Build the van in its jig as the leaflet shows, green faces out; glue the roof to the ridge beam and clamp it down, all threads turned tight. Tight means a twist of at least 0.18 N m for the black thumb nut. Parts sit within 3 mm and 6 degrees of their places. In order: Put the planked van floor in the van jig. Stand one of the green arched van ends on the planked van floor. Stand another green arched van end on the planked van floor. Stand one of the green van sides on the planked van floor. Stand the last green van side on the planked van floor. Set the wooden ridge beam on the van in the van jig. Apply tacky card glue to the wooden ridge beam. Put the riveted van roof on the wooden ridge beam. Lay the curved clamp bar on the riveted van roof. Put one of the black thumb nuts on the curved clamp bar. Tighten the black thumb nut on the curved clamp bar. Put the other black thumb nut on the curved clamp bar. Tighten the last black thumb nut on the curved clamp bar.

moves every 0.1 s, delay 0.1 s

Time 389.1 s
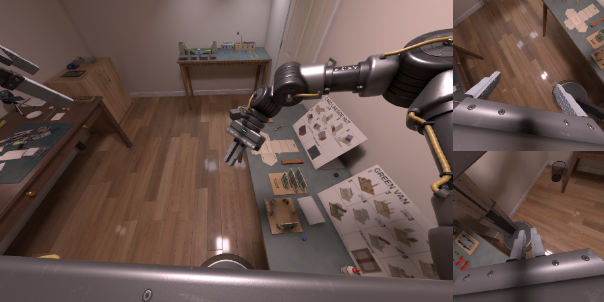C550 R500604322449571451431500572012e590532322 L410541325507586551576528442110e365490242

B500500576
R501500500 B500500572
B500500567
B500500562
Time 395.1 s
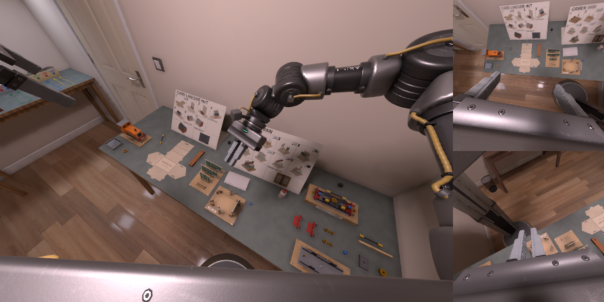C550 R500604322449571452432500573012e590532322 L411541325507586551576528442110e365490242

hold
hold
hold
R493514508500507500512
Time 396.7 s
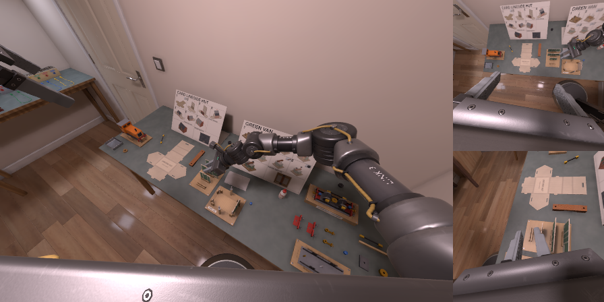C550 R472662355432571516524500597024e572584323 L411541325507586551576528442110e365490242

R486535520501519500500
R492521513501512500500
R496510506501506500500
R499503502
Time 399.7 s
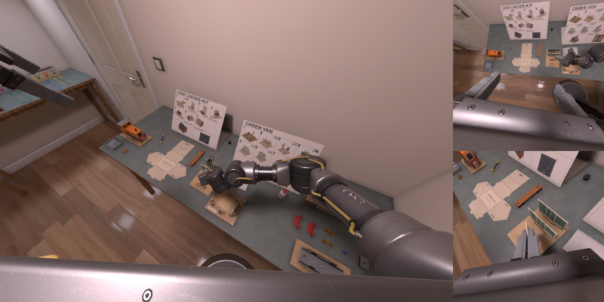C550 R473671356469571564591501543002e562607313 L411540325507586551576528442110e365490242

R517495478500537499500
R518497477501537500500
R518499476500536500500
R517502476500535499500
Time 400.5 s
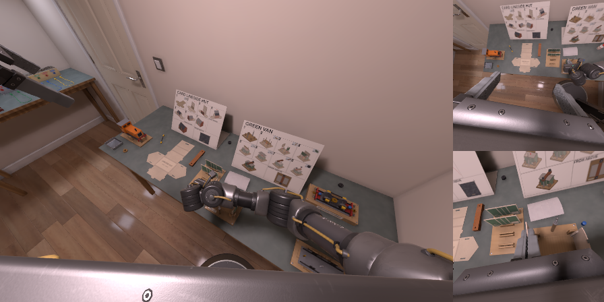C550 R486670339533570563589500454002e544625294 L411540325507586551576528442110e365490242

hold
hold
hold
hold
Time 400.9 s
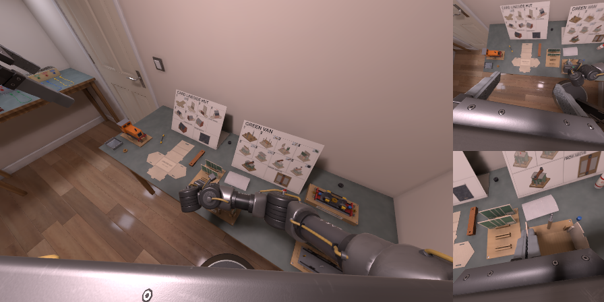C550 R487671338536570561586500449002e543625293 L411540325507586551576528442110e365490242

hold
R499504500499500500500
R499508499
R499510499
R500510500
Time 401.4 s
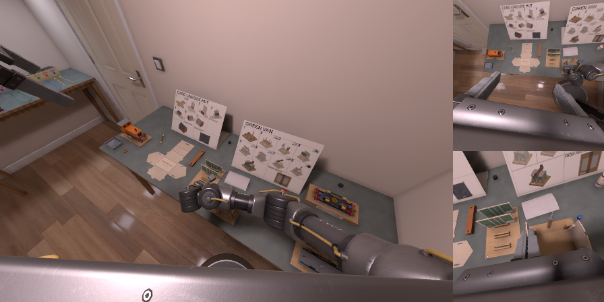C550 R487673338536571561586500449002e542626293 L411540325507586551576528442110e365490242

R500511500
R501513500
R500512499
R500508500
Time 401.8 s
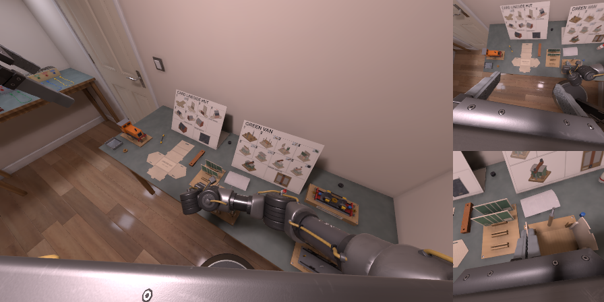C550 R487678338536571561586500449002e542626292 L411540325507586551576528442110e365490242

R500506499
R500507499
R500513500
R500517500
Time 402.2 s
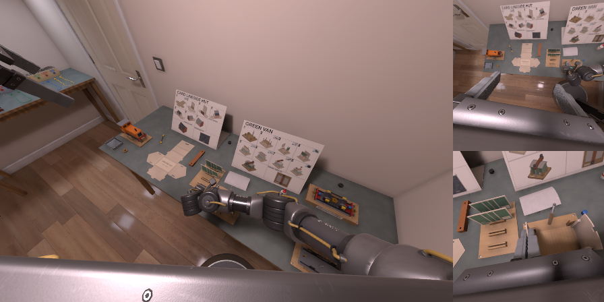C550 R487681338536571561586500449002e541626292 L411540325507586551576528442110e365490242

R500515500
R500509500
R500504500
hold
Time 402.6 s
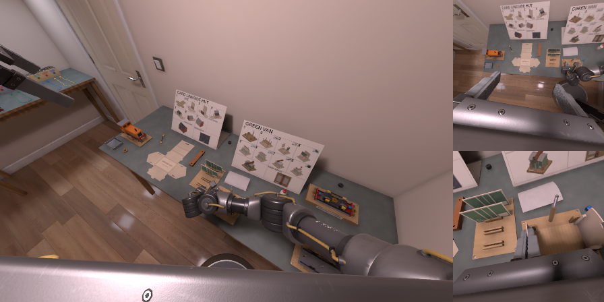C550 R487687338536571561586500449002e540626291 L411540325507586551576528442110e365490242

hold
hold
R500501500500500500510
hold
hold
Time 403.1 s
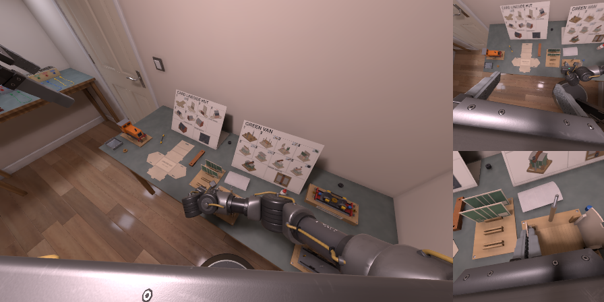C550 R486687338536571561586500449011e539626291 L411540325507586551576528442110e365490242

hold
R501498500
R501492500
R501483500
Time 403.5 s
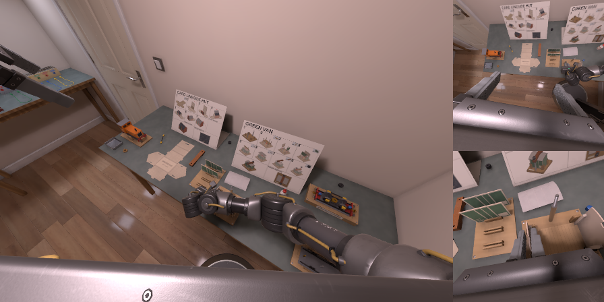C550 R487686338536571561586500449012e540626291 L411540325507586551576528442110e365490242

R503470504500498500500
R508461509501495499500
R517455519503489499500
R525453529505483498500e547489522
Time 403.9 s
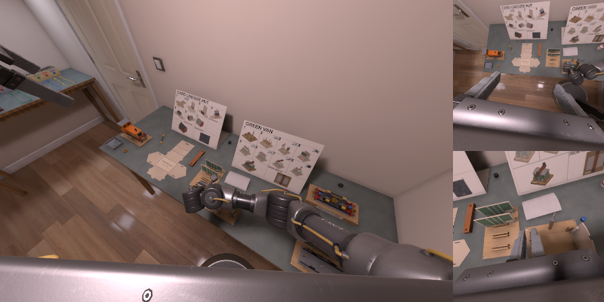C550 R489674340533570563589500454012e544625293 L411540325507586551576528442110e365490242

R530453535506480498500e554484524
R531454537506479498500e556481522
R531455537506478498500
R530455537507477499500
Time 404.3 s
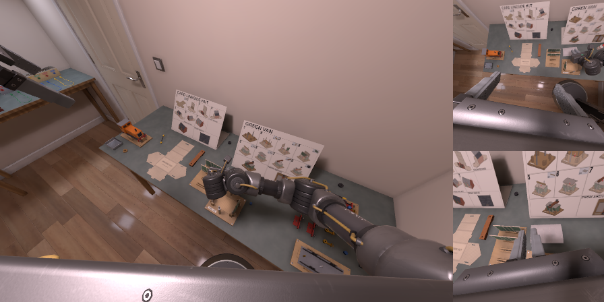C550 R502652356512563576599500484012e571618303 L411541325507586551576528442110e365490242

R530456537507477500500
R531458537507477500500
R531459537506477501500
R531459535506478501500
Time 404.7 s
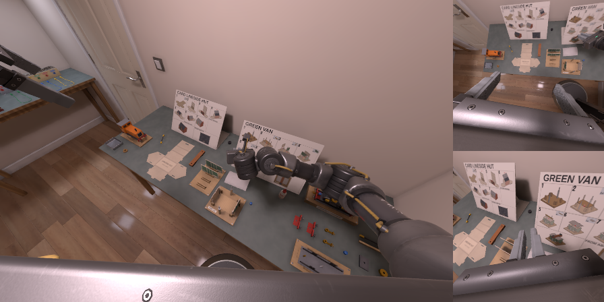C550 R513637369489556582599500513012e589609308 L411541325507586551576528442110e365490242

R526465529505481501500
R520473522504485502500
R511485513502491501500
hold
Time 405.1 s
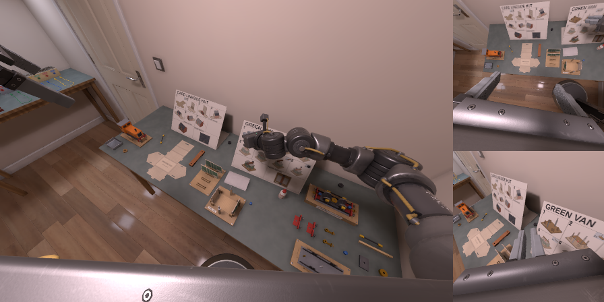C550 R522624381468551580593500537012e609592308 L411541325507586551576528442110e365490242

hold
hold
hold
hold
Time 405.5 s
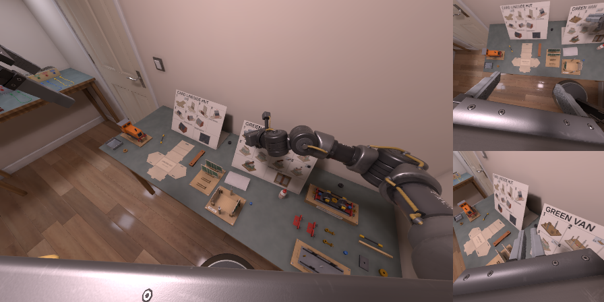C550 R523623381467551580592500538012e611590308 L411541325507586551576528442110e365490242

hold
hold
R500501500
hold
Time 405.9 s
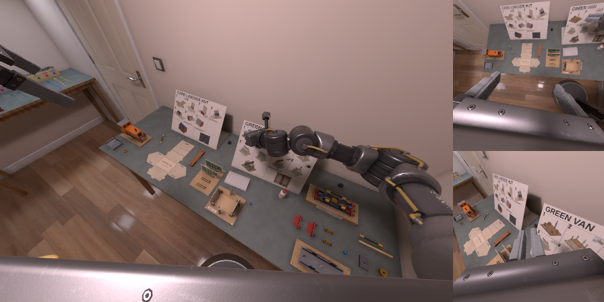C550 R523623381467551580592500538012e611590308 L411541325507586551576528442110e365490242

hold
hold
B500500501
B500500510
B500500526
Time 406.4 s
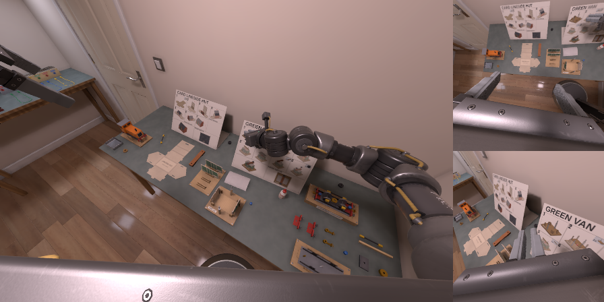C550 R523624381467551580592500538012e611591308 L411541325507586551576528442110e365490242

R498499499 L498500499 B500500544
R496499499 B500500557
B500500562
L497500498 B500500559
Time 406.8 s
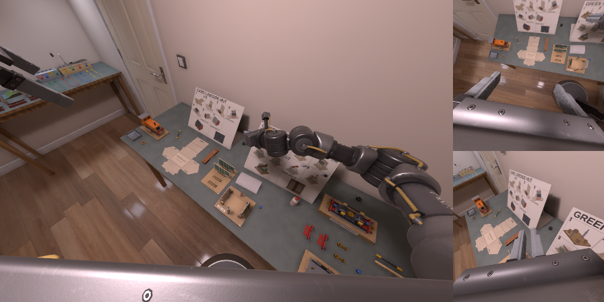C550 R522624381467551580592500538012e613591305 L410541325507586551576528442110e365490245

B500500550
B500500536
R504500500 L505499501 B500500518
hold
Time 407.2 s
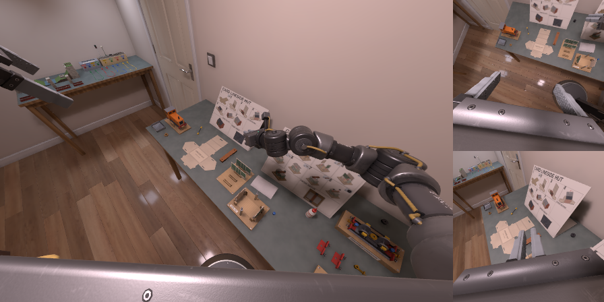C550 R522623381467551580592500538012e612591308 L410541325508586551576528442110e365491243

R503500501 L503500502
hold
hold
hold
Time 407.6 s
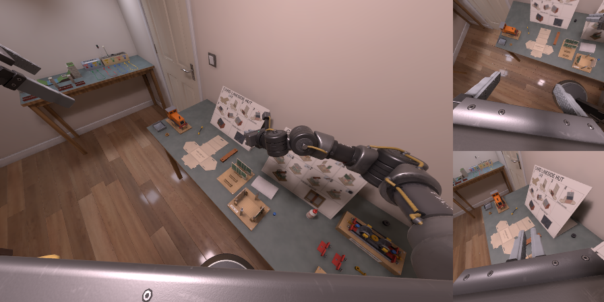C550 R523624381467551580592500538012e611590308 L411541325507586551576528442110e365490242

L499500499
hold
hold
R499516498494497498512
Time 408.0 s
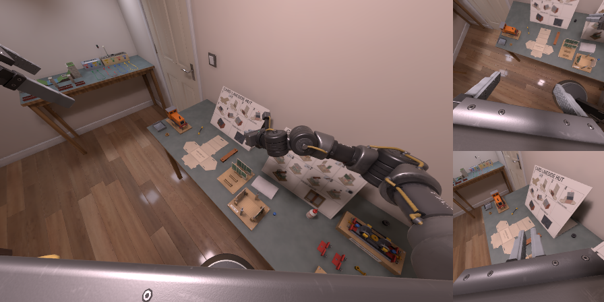C550 R523623381467551580592500538012e611590308 L411541325507586551576528442110e365490242

R497534494488494495500
R495551491483491491500
R494561489480489489500
R495567488477488487500
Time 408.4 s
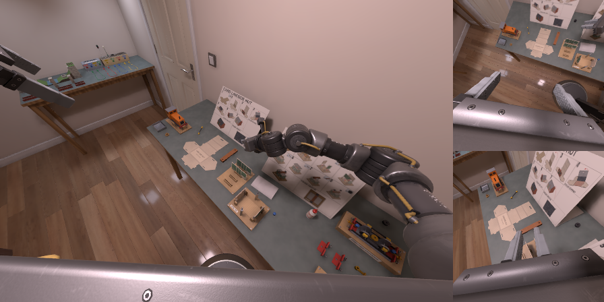C550 R521639379465566566588499547024e608591310 L411541325507586551576528442110e365490242

R496569487476488486500
R497568487478488485500
R497564487479488484500
R498553489483490486500
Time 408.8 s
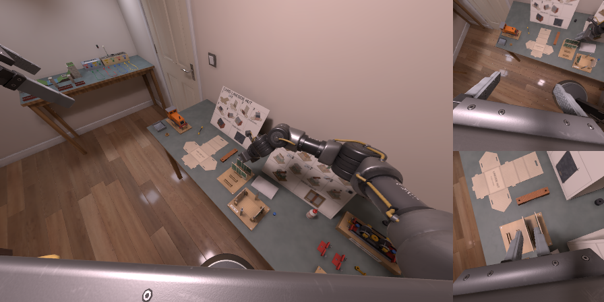C550 R520667374472589536579500561024e593593315 L411541325507586551576528442110e365490242

R499537492488493489500
R500523495493496493500
R500511498497498497500
R501504499499499499500
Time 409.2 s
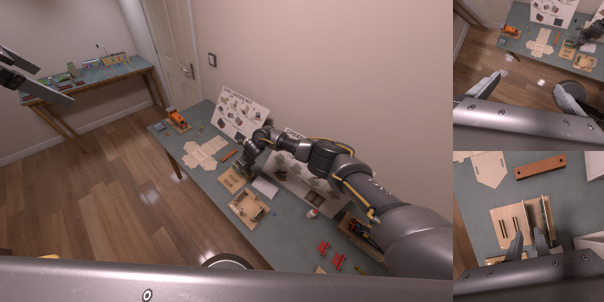C550 R519681371482596519573500569024e576594319 L411541325507586551576528442110e365490242

hold
hold
hold
hold
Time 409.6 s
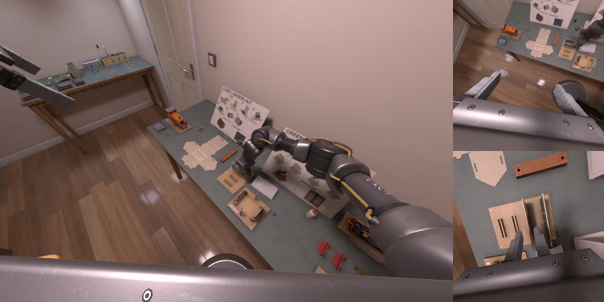C550 R519681371482597519572500569024e574594319 L411541325507586551576528442110e365490242

hold
hold
R500499501
hold
R500499500
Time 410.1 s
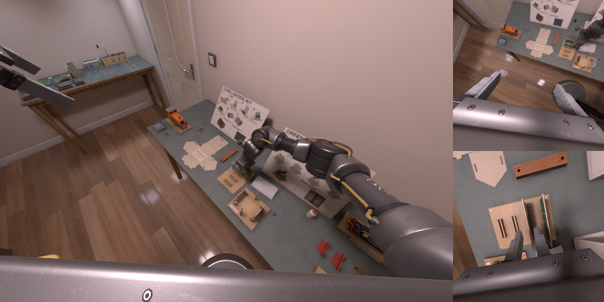C550 R519681371482597519572500569024e574594319 L411541325507586551576528442110e365490242

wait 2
R500500500
R500506500
R501517499500501500500
R501524498
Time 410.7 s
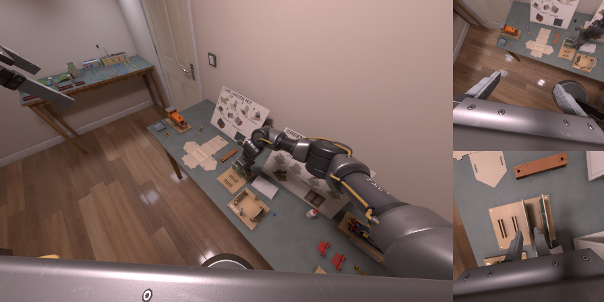C550 R519682371482597519572500569024e574594319 L411541325507586551576528442110e365490242

R501524498
R500518500
R500512500
R500506500500500500476
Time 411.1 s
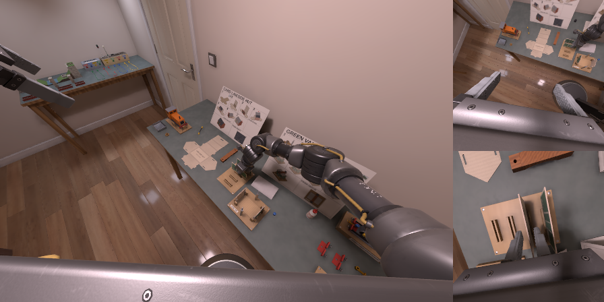C550 R519691370483597519573500568024e571598317 L411541325507586551576528442110e365490242

hold
hold
hold
hold
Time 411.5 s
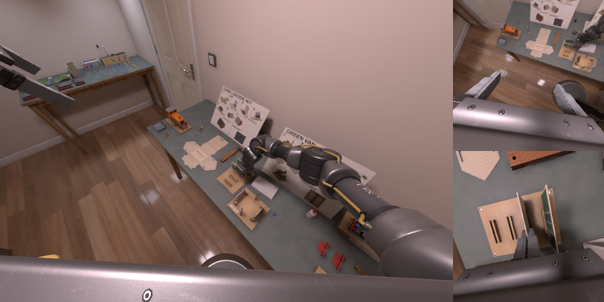C550 R519693370483597519573500569002e570599317 L411541325507586551576528442110e365490242

hold
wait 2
R500491500
R501481500500501500500
R501466498500506500500
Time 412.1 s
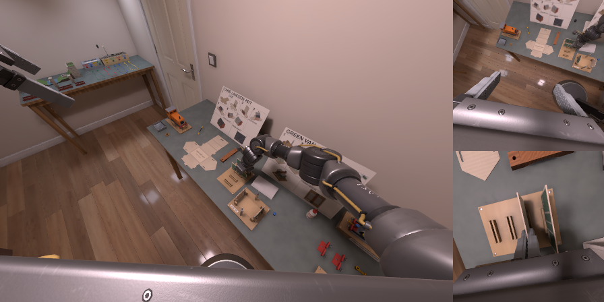C550 R519692370483597519573500568001e570599317 L411541325507586551576528442110e365490242

R503458494500514500500
R505455489499527500500
R507459484499539500500
R508467482499545500500e501486506
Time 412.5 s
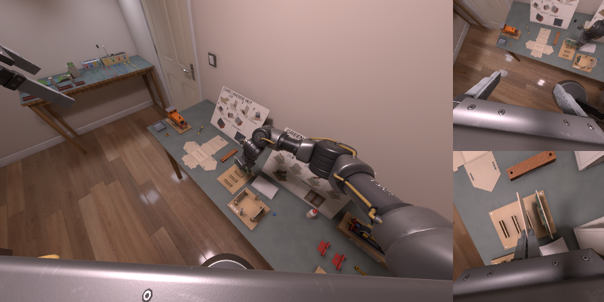C550 R521674367488597522589500546001e579593319 L411541325507586551576528442110e365490242

R508474481499546500500e493473512
R508479481498546499500e487465515
R508483480498547500500e483466514
R508486479498547500500e482466512
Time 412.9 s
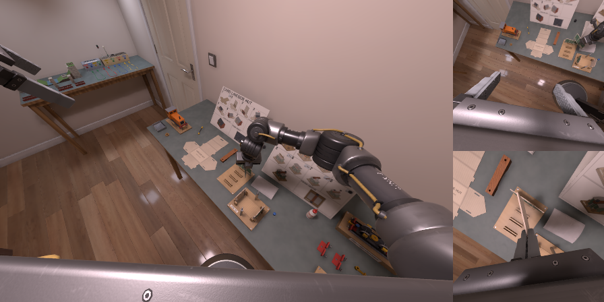C550 R524663360503597524599501484001e576581324 L411541325507586551576528442110e365490242

R508489479498547500500e481466510
R508490479498547500500e482468508
R508492478498547501500e485471506
R508494478498547501500e487471505
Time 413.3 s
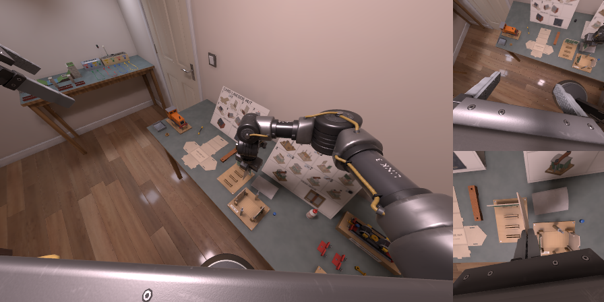C550 R527659352514598517574501433001e571572327 L411541325507586551576528442110e365490242

R506496478499546501500e487471504
R506498478499547501500e490474503
R506499478499547501500e495476501
R506502478499547501500e500486501
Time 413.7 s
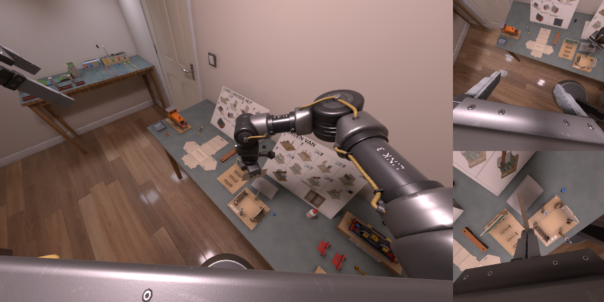C550 R529658343520598504518501402001e566560328 L411541325507586551576528442110e365490242

R506505478500547501500e509499500
R505512478500547501500e518514498
R504519480500544501500e520522497
R503525486500532501500e514527497
